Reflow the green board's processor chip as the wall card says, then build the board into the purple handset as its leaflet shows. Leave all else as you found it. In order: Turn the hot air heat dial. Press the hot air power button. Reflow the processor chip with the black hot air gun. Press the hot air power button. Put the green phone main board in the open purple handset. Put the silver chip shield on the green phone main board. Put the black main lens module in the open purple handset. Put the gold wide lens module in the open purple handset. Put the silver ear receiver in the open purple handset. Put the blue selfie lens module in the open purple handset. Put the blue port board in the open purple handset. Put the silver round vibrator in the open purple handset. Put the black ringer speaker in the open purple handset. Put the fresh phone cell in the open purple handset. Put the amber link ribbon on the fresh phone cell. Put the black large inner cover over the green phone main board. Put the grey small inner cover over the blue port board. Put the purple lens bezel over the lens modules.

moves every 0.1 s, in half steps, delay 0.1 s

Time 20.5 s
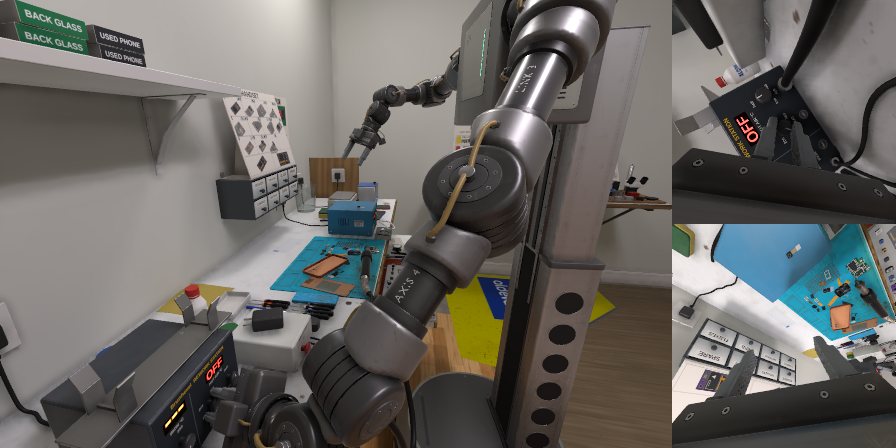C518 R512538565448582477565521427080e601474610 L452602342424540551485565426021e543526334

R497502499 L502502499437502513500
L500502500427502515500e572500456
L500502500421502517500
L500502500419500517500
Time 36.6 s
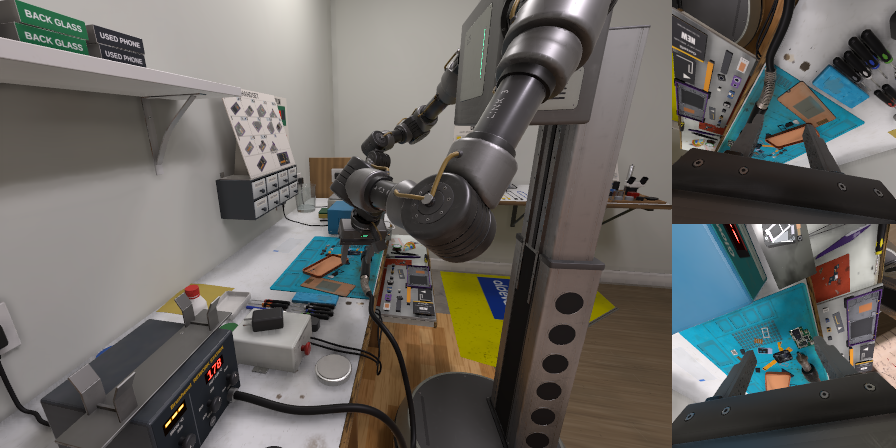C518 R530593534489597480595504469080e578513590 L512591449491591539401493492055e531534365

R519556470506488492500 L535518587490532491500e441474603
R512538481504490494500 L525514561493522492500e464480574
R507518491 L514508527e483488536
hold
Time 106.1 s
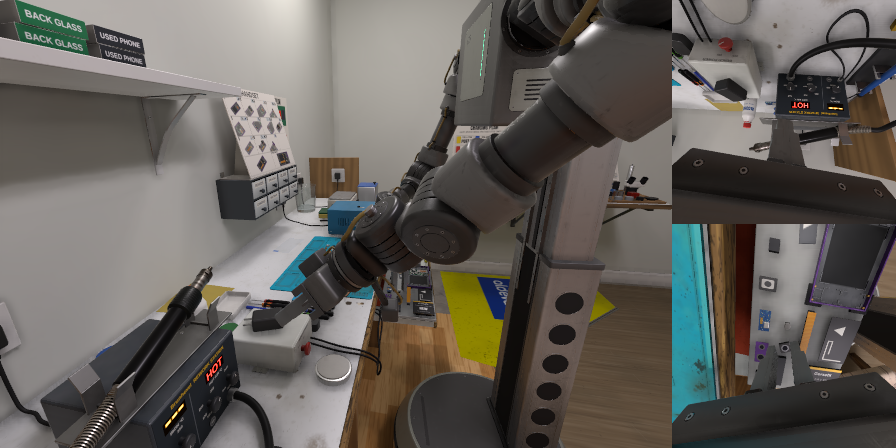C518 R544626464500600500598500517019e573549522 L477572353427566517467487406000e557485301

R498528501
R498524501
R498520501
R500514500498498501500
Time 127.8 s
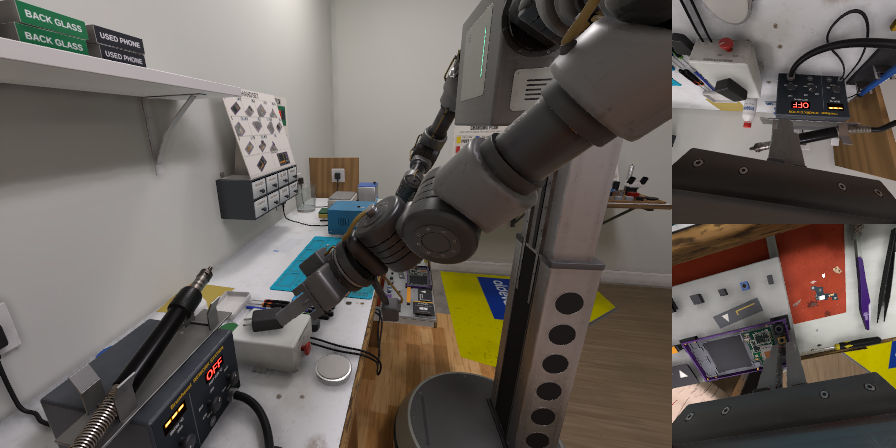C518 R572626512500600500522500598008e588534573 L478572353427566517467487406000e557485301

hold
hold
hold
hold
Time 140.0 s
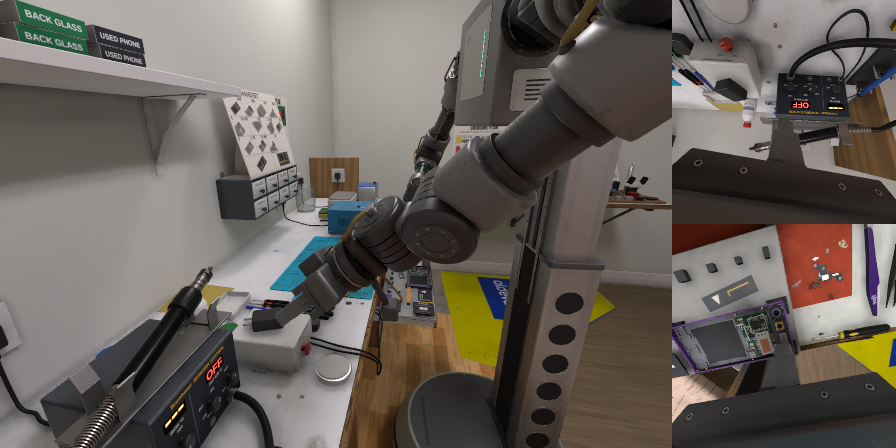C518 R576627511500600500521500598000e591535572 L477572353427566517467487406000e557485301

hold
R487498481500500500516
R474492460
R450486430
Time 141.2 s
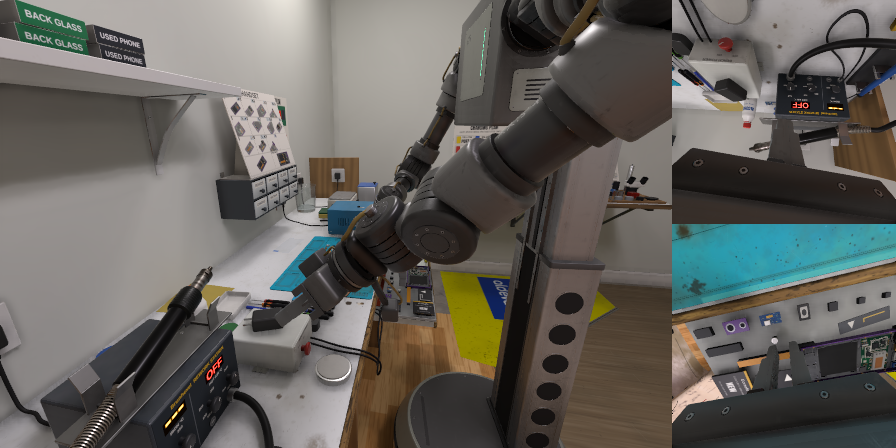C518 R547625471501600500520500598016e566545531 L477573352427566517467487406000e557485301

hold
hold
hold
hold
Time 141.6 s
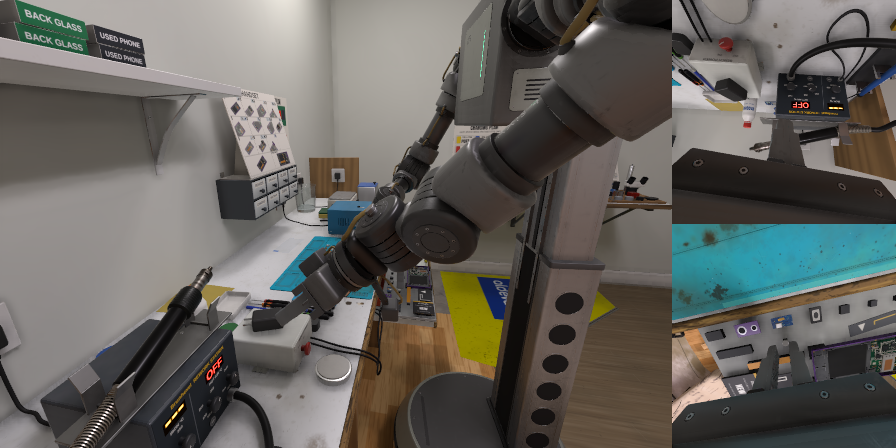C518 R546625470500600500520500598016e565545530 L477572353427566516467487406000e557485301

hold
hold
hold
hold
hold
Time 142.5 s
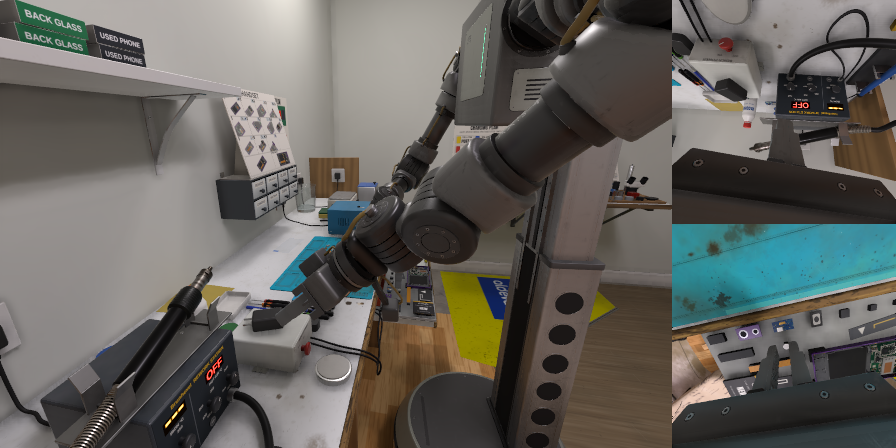C518 R543625471500600500521500598016e563544530 L477572353427566517467487406000e557485301

R475510507
R480512505
R486516503
R490516501501502502500
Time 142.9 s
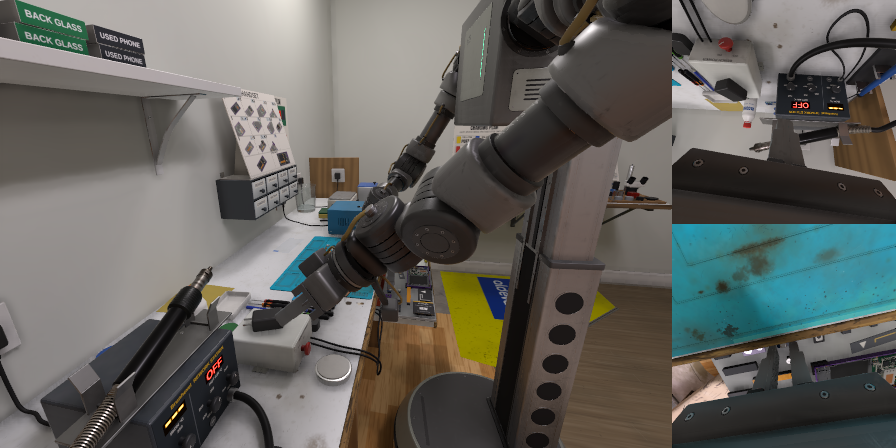C518 R538627472500600500521500598016e561543530 L477572353427566517467487406000e557485301

R496514501
R498512501
hold
hold
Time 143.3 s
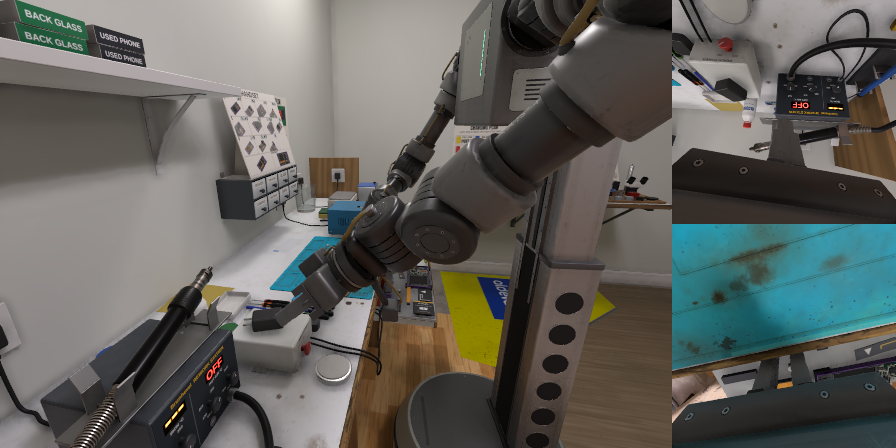C518 R537629472500600500522500597016e561543530 L477572353427566517467487406000e557485301

hold
R500504500500500500491
hold
hold
hold
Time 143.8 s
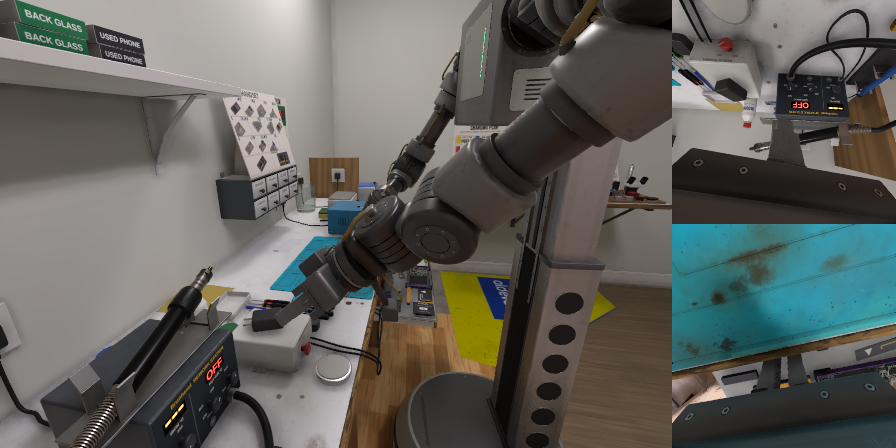C518 R537629472500600500522500597008e561543529 L477572353427566517467487406000e557485301

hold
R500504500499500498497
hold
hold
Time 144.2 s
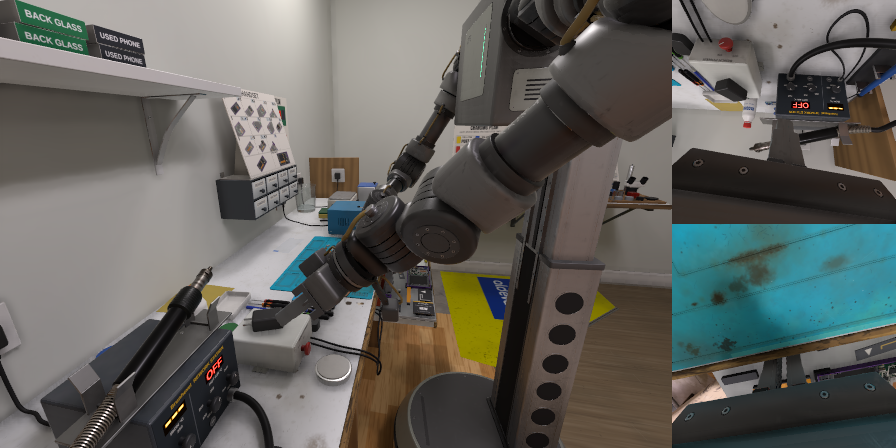C518 R537629472500600500522500597008e561543529 L477572353427566517467487406000e557485301

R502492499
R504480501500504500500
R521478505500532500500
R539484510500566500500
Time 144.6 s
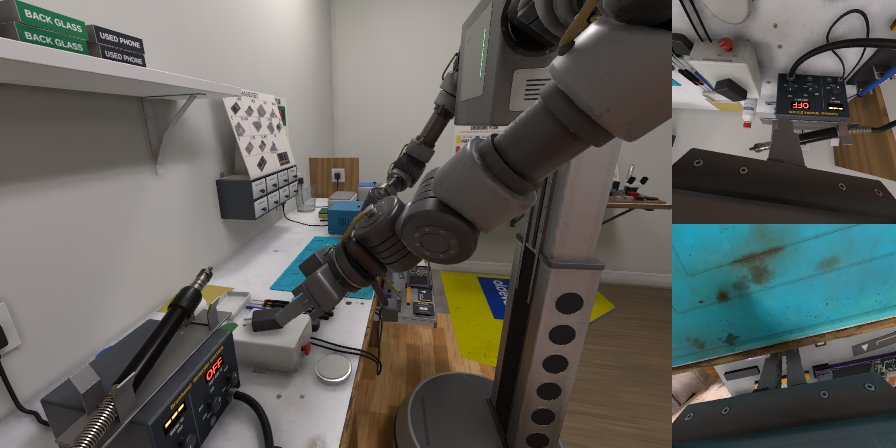C518 R539626472500600500530500595008e563544530 L477572353427566517467487406000e557485301

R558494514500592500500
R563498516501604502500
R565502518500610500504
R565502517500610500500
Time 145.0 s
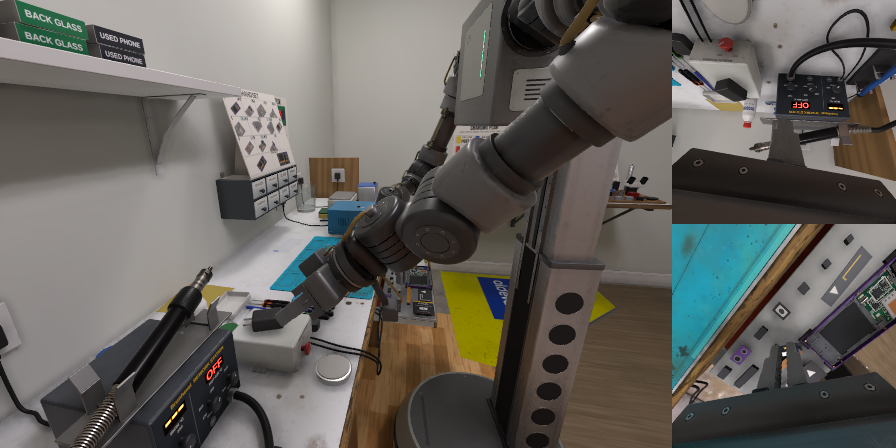C518 R551624475500600499584501554009e581550532 L477572353427566517467487406000e557485301

R561504517502606499500
R558504516502600499500
R553512513501576502500
R549520513501550502500
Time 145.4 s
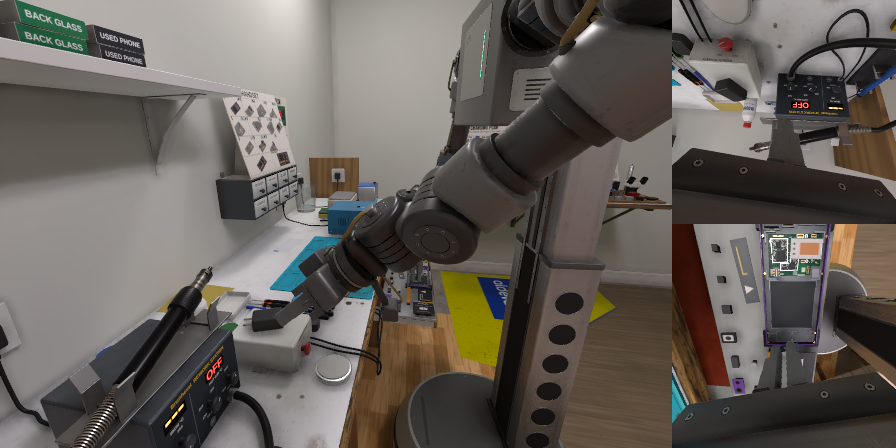C518 R563625478500600500599500489008e601553535 L477572352427566517467487406000e557485301

R529516509500522500500
R510508503
hold
R499504498500500500500
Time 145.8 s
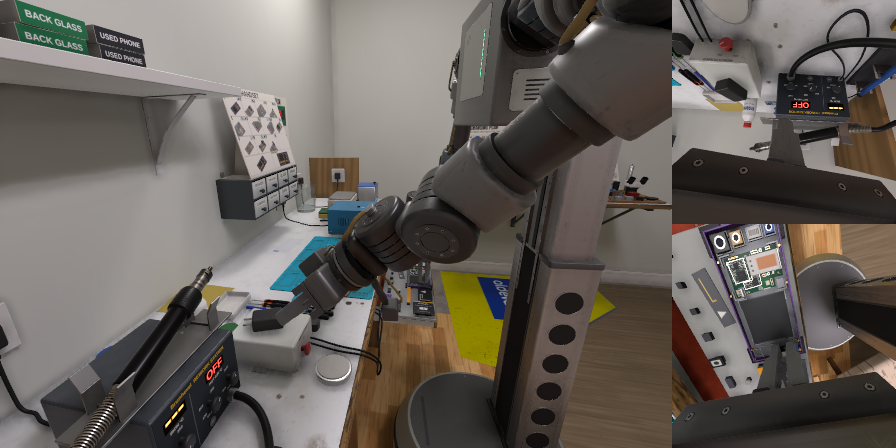C518 R566627479500600500598500479008e603552538 L477572353427566516467487406000e557485301

hold
hold
R501502502
hold
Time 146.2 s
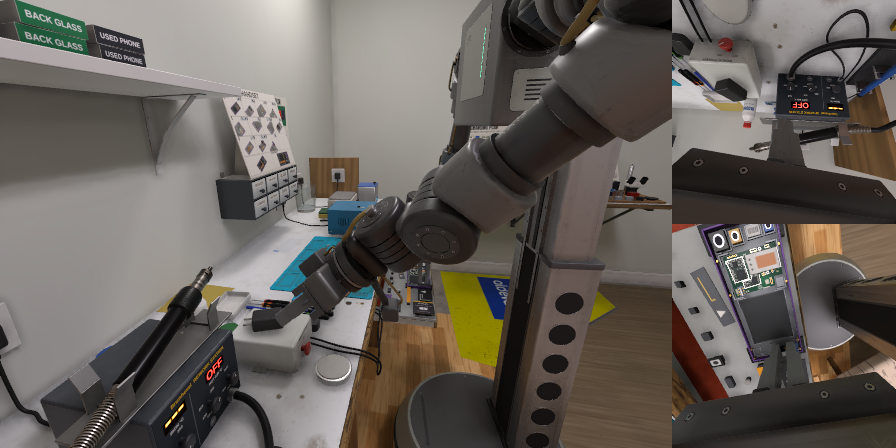C518 R566627479500600500598500479008e603552538 L477572353427566517467487406000e557485301

hold
hold
R499508498
R497516499500502500500
R498518501
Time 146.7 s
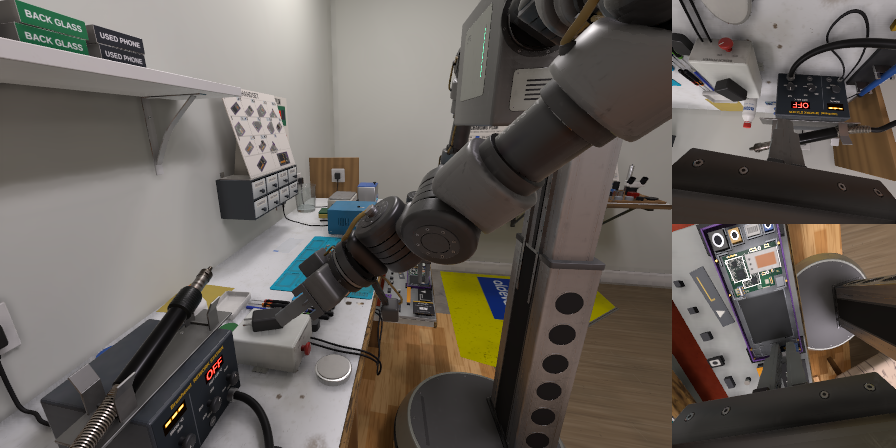C518 R566628479500600500598500478008e601552539 L477572353427566517467487406000e557485301

R501516502
R500510500
R500508500
hold
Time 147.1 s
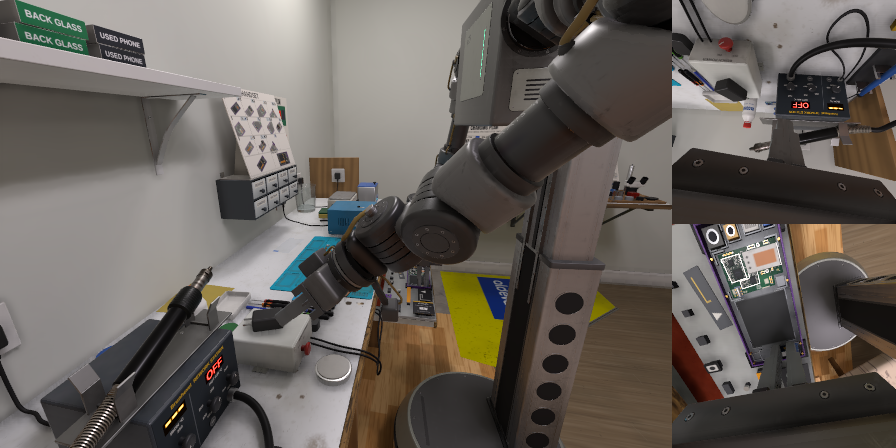C518 R566630479500600500597500478008e600552540 L477572353427566517467487406000e557485301

hold
R500504500
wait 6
R500502500500500500510
R500502500500500500505
hold
hold
hold
hold
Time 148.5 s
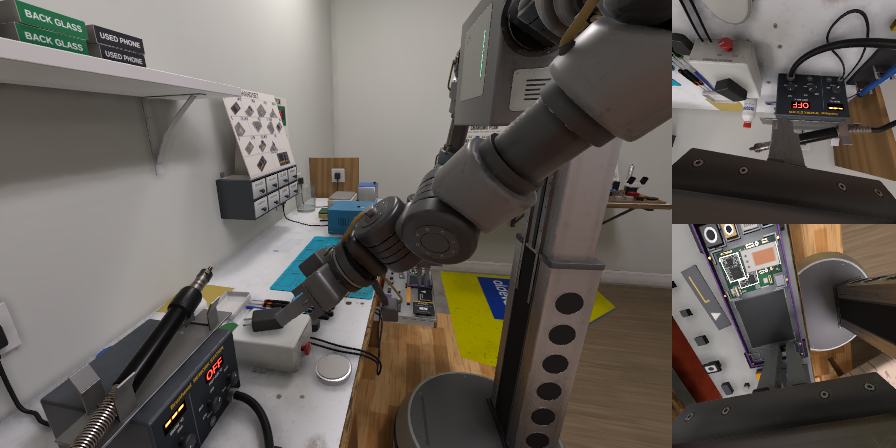C518 R566630479500600500598500478008e600552540 L477572353427566517467487406000e557485301

hold
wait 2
R500500500
R500494500
R502488499
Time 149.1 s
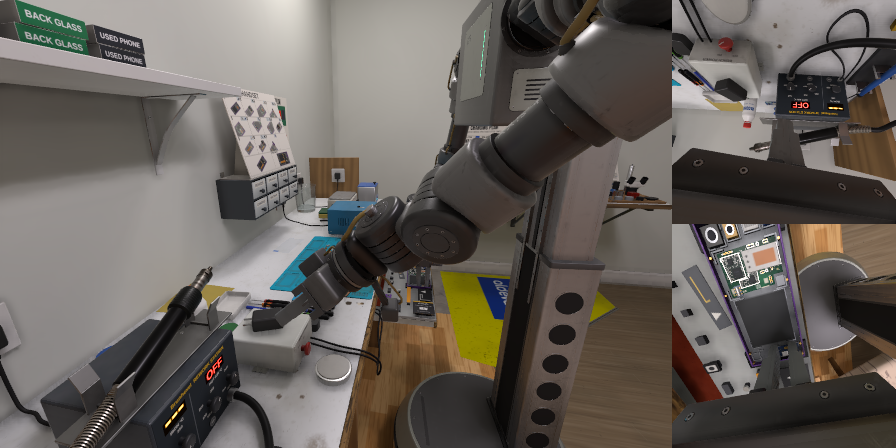C518 R566630479500600500598500478013e600552539 L477572353427566517467487406000e557485301

R502486499
R500486500
R500488500
hold
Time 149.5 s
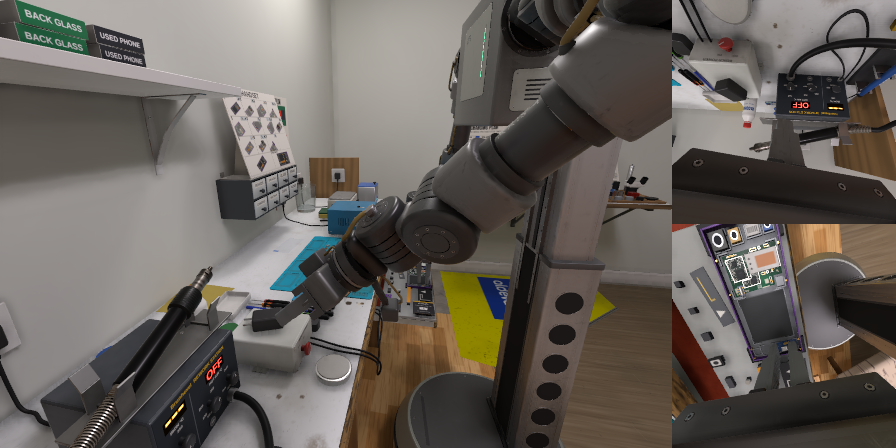C518 R566626479500600500598500478013e603553537 L477572353427566517467487406000e557485301

hold
hold
R495502498500484500503
R488500496500466500500
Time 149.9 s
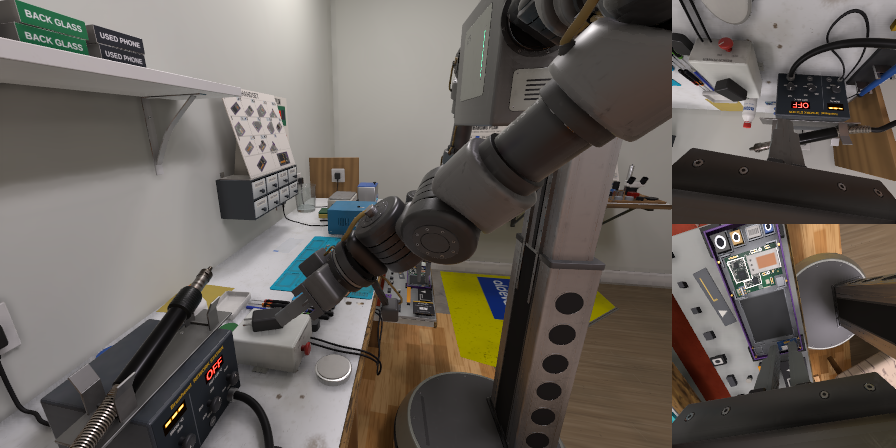C518 R566626479500600500598500481013e603553537 L477572353427566517467487406000e557485301

R478496491500440500500
R470494487500420500500
R464494487500408500500
R462498488500408500500
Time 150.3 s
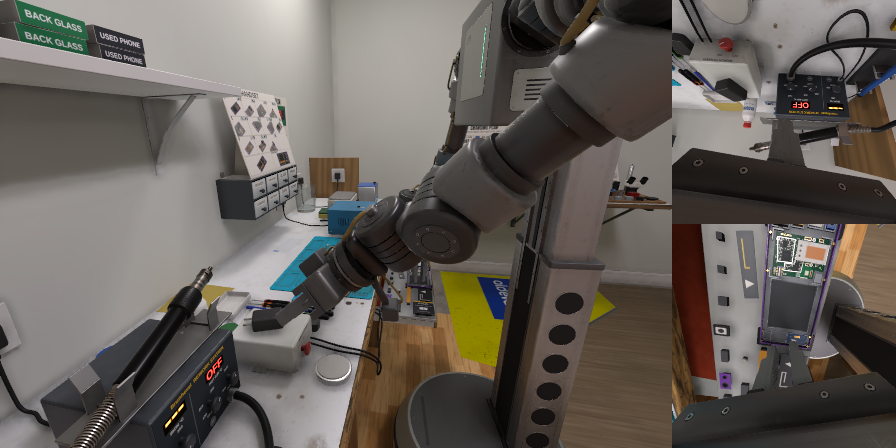C518 R560625477499600500595500531016e592552535 L477572353427566516467487406000e557485301

R459502485500406500500
R455504482499408498500
R451506481499408498500
R453506480500412500500
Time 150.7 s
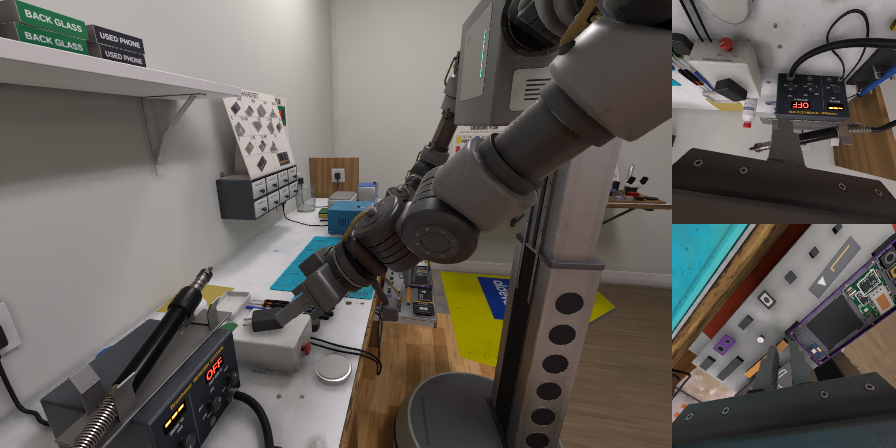C518 R551625473500600500556500583016e574548533 L477572353427566516467487406000e557485301

R463506485500430500500
R476504491500454500500
R488504496500478500500
R496502499500492500500
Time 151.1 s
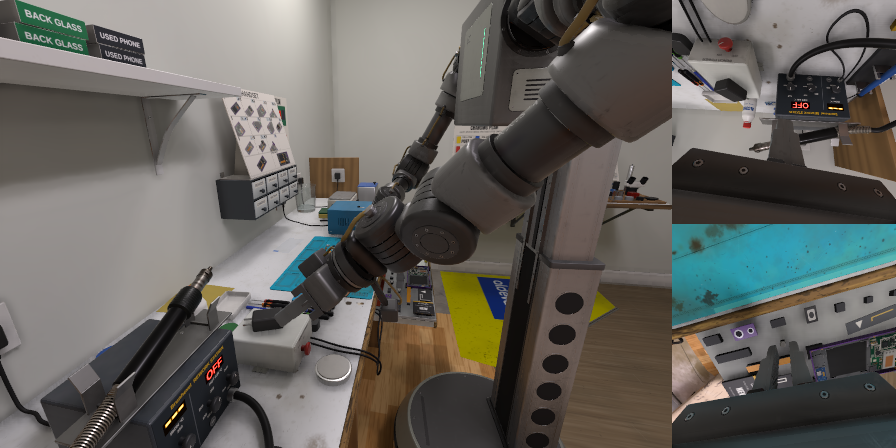C518 R546626471500600500522500597016e564544531 L477572353427566517467487406000e557485301

R500502500
hold
hold
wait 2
R500510500
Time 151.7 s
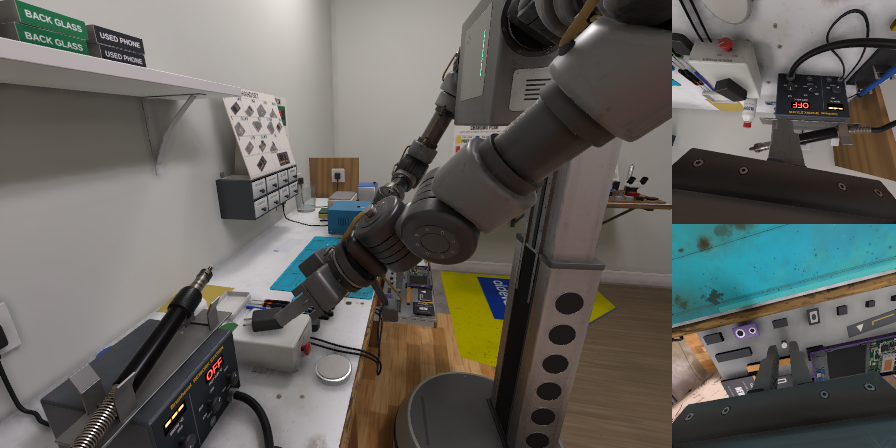C518 R546625471500600500522500598016e564544531 L477572353427566517467487406000e557485301

R500518500
R500520500
R500518500
R500514500
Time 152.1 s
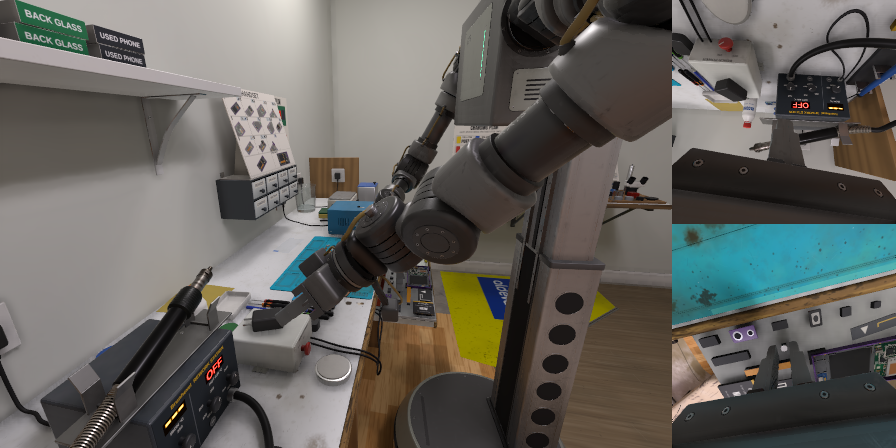C518 R546629471500600500522500598016e564544531 L477572353427566517467487406000e557485301

R500512500
hold
hold
hold
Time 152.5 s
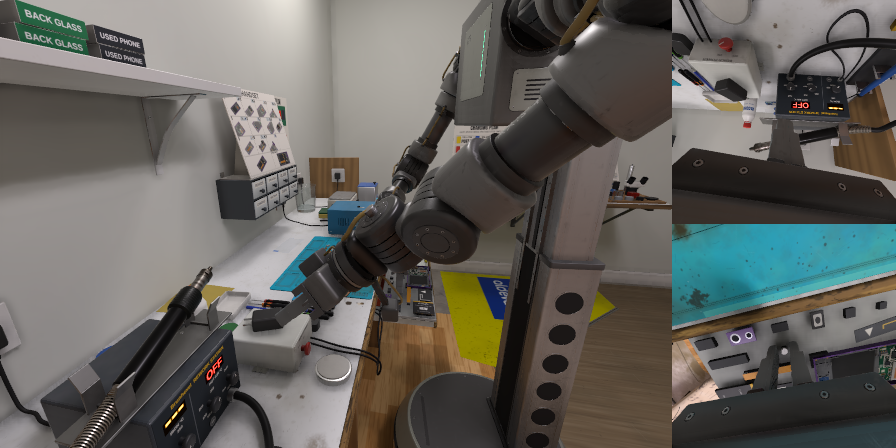C518 R546630471500600500522500598016e564544531 L477572353427566517467487406000e557485301

R501502502500500500491
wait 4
R500502500500500500497
hold
hold
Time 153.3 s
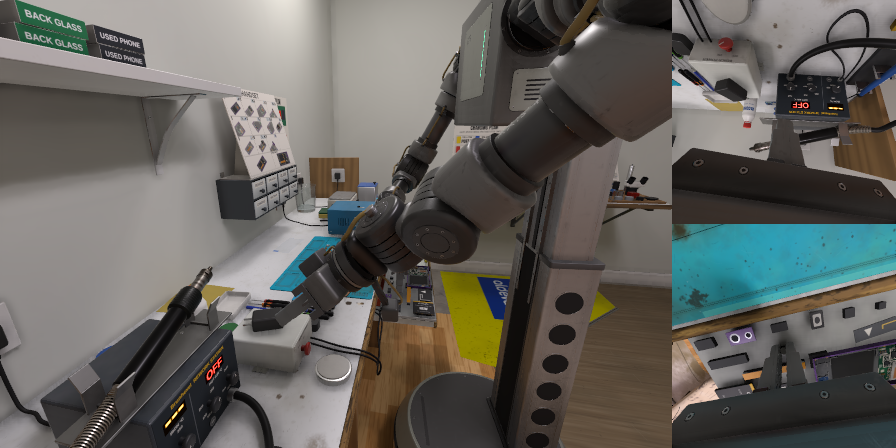C518 R546630471500600500522500598008e564544531 L477572353427566517467487406000e557485301

R502490499
R506480504
R528474526
R549480551
R554496553
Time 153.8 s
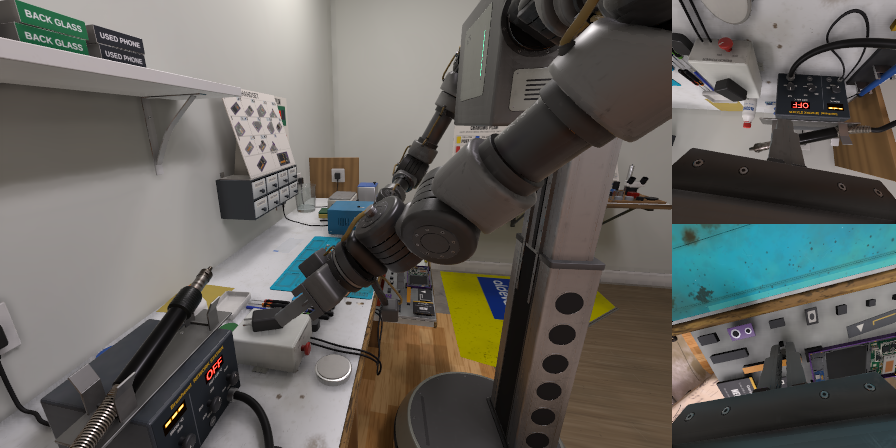C518 R549626474500600500522500598008e568545536 L477573352427566517467487406000e557485301

R539512539
R522516520499498498500
hold
hold
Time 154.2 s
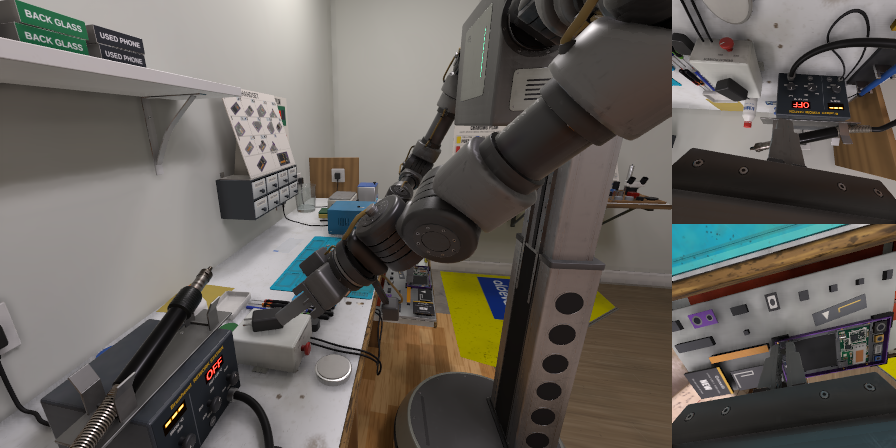C518 R556627481500600500521500598008e572545542 L477572353427566516467487406000e557485301

hold
hold
hold
hold
